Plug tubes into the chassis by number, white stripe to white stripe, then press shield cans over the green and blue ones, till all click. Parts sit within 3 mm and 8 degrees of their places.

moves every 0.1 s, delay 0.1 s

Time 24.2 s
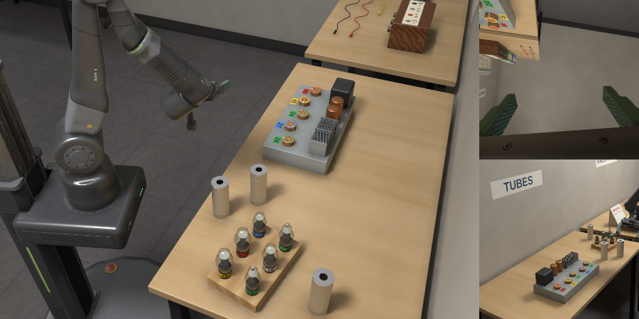C540 R477682554528533590404518523110e427576488

hold
B499503498
B495511492
R499500501 B491523485
B487534478
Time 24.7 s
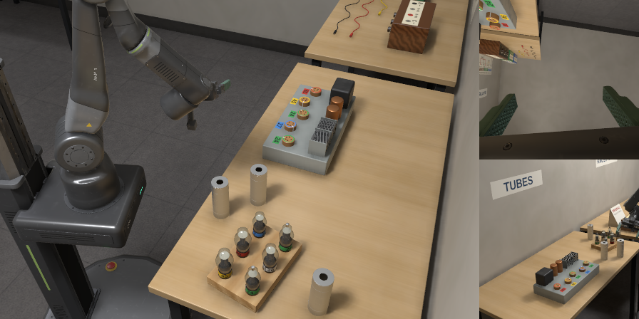C540 R477682555529533590405518524110e426576489

B483543472
B480549467
B479554463
B479558461
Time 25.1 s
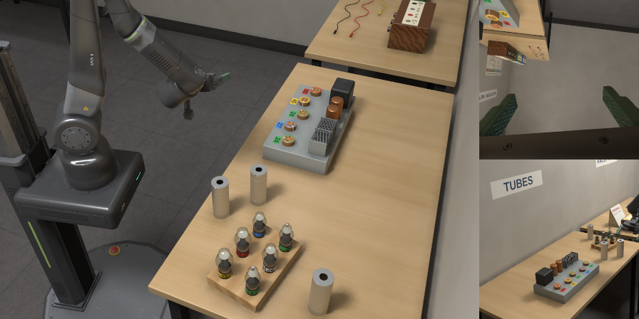C540 R477682567537533587407518533110e422576504

B478559460
B478558461
B479554464
B482548468
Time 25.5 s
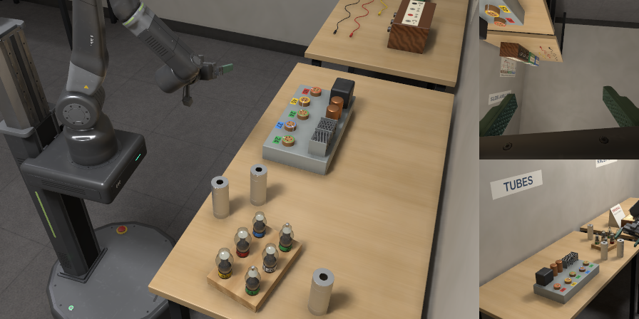C540 R480682582548533582412518544110e417576526

B485540473
B488531479
B491521485
B496510493
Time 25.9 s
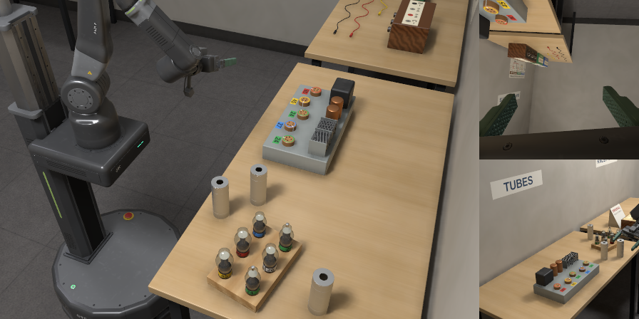C540 R483683592554533578416518551110e416576542

hold
hold
hold
hold
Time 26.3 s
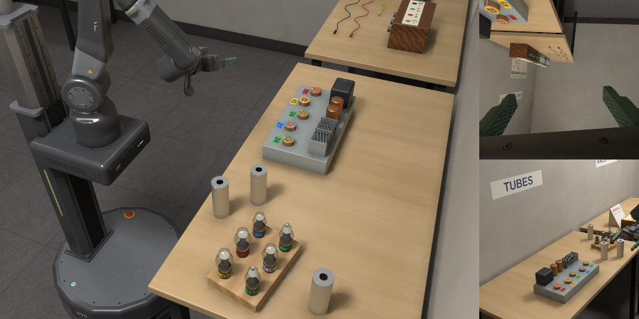C540 R484682592554533577416518551110e416576544

hold
hold
R497502498498498500460
R494505496496495501460
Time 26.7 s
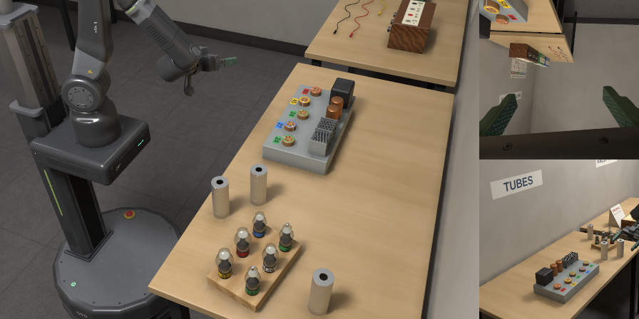C540 R483683592554533577416518551110e416576544

R492509492493492501460
R490513488490490502460
R489515483488489502481
R489515480486489502500
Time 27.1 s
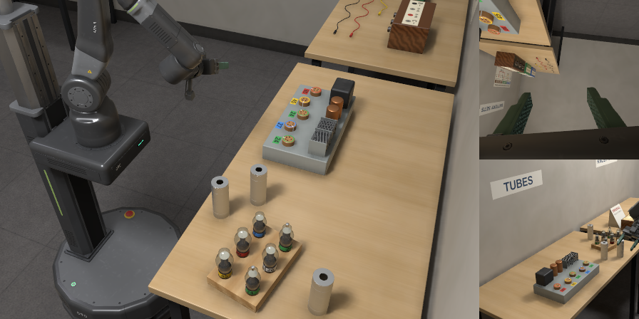C540 R480687588543544579410522537068e415576544

R491515476485489503500
R492514473485490503500
R494512471485490502500
R496511469484491502500
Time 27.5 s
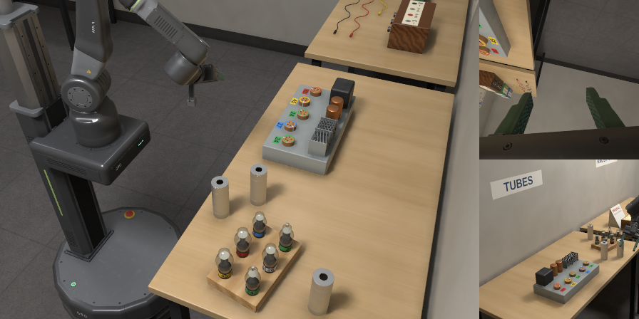C540 R476694576529562573405525516068e414575543

R498510466484492502500
R499507464483492502500
R501505462483493501500
R503503460483494501500
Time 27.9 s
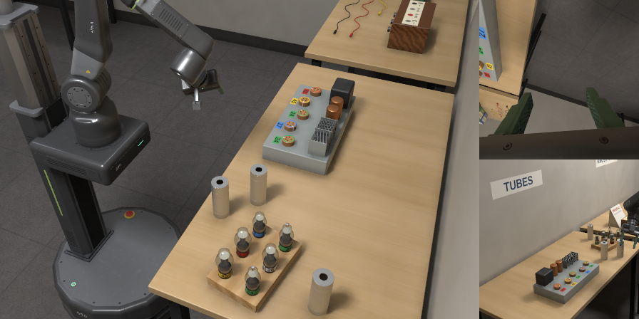C540 R476698561518579558403524497068e413575543

R504501459483494501500
R506498459482494500500
R507495458482495500500
R508493457482496500500
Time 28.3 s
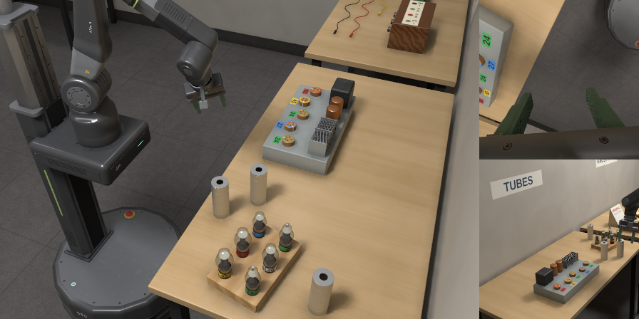C540 R479698542513592537404521483068e412575542

R509490457482496500500
R511487457482496499500
R512484457481497499500
R512481458481497498500
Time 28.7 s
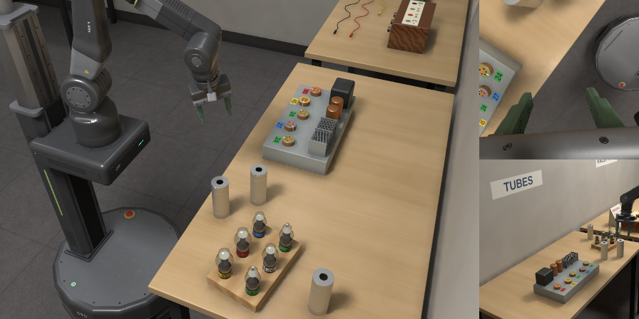C540 R483693523513598512405516472068e411574542

R513478459482497498500
R513476460482498498500
R514473461482498498500
R514471463482498497500
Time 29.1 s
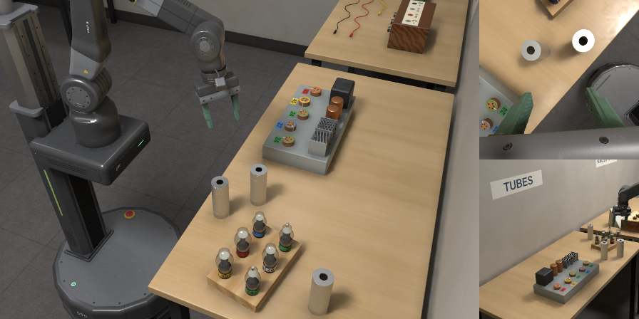C540 R490683505516598486407510464068e410574542

R515468464481498497500
R514466466482498497500
R514467470483498496500
R512469475485498496500
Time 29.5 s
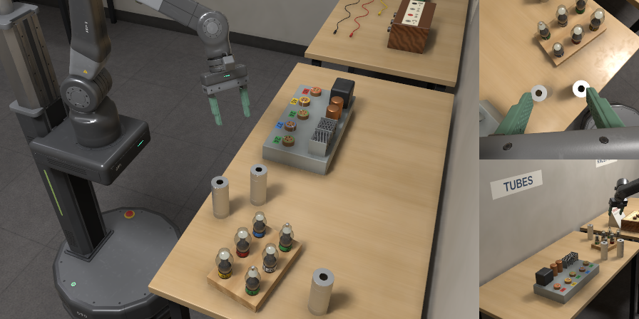C540 R497669489521590461409504460068e409574541

R509475482488499497500
R506482487492499498500
R504488492495499499500
R502492495496500499500
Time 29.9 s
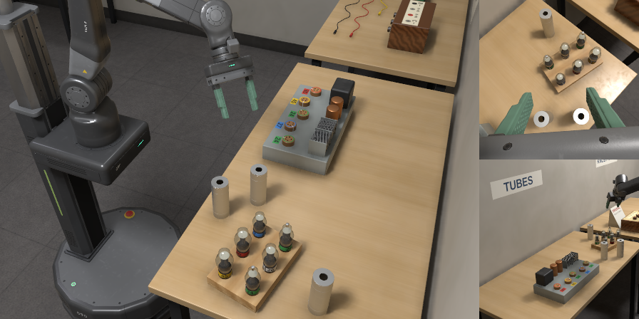C540 R501659482525582448410501457068e408574541

R500496498
hold
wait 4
R498499500
hold
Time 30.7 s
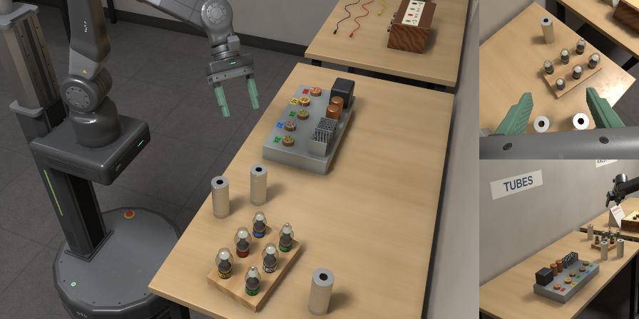C540 R501658481526580446409500458068e408574541

hold
hold
R500501500
R500505500e501505500
R499510500e500511500
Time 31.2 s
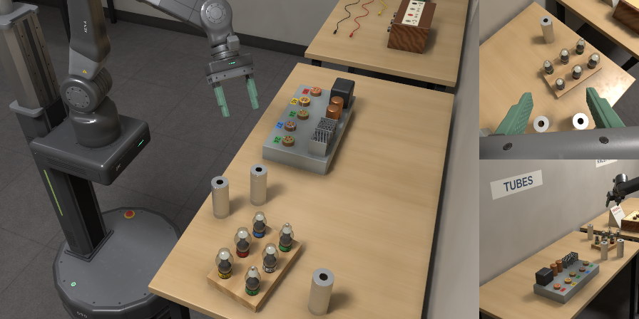C540 R501658481526580446409500458068e408574541

R499514500e499516500
R499518500e500519500
R499523500e501521500
R499525500e502521500
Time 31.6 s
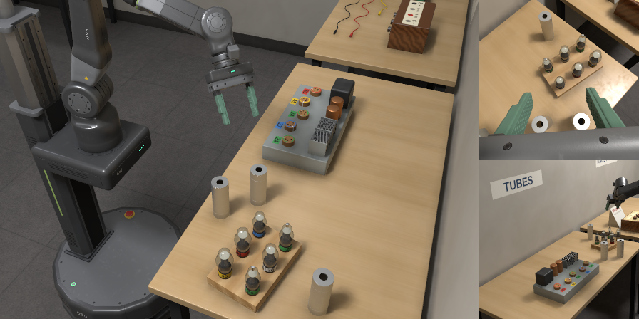C540 R501664481526580446409500458068e408580541

R499523500e502521500
R499521500e501520500
R499518500e500520500
R500518501e500520500
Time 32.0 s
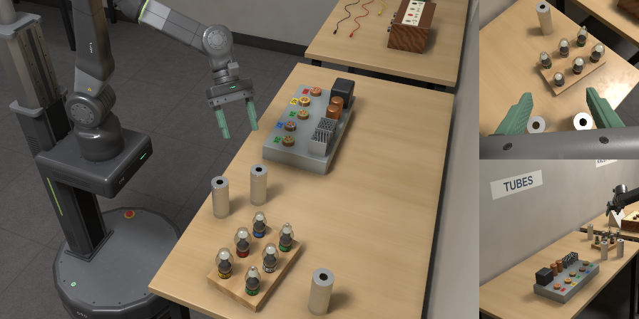C540 R501675481526580446409500458068e408590541

R500519501e500520500
R499519500e500520500
R499519500e500520500
R499520500e501520500
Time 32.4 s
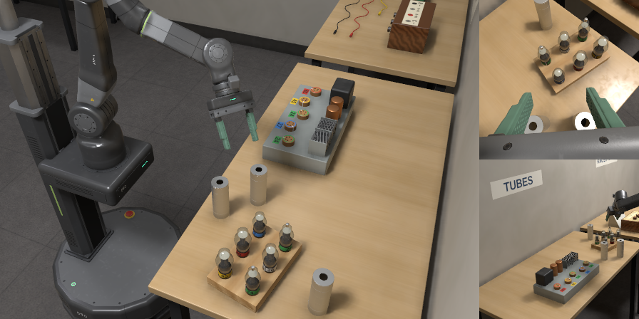C540 R501684481526580446409500458068e408598541

R499519500e500520500
R499519500e500520500
R500519500e500520500
R500519500e500520500
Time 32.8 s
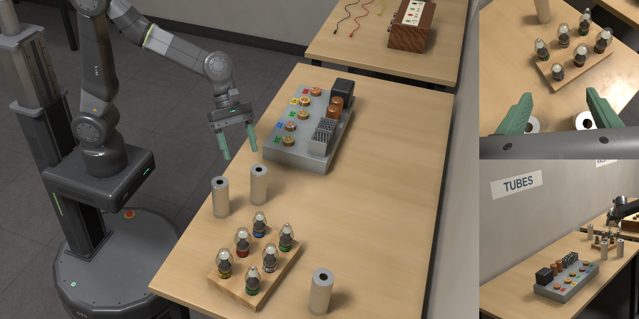C540 R501693481526580446409500458068e408607541

R499519501e500520500
R499519501e500520500
R499519500e500520500
R499519500e500520500
